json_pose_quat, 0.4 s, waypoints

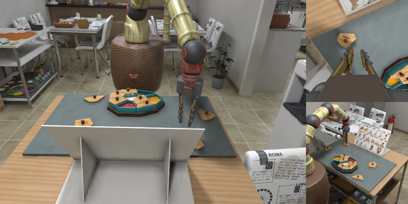R 735 293 106, -2 0 -100, -24 -97 1, 24. Base. Camera 1496 195 599, -87 -4 -48, -7 100 3
{"arm": {"position": [0.735, 0.293, 0.106], "rotation": [0.002, 0.993, -0.120, -0.008], "gripper": 0.024}, "base": [0.000, 0.000, 0.000]}

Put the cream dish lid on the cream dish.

{"arm": {"position": [0.777, 0.330, 0.079], "rotation": [-0.002, 0.999, 0.045, -0.003]}, "base": [0.001, 0.000, 0.000]}
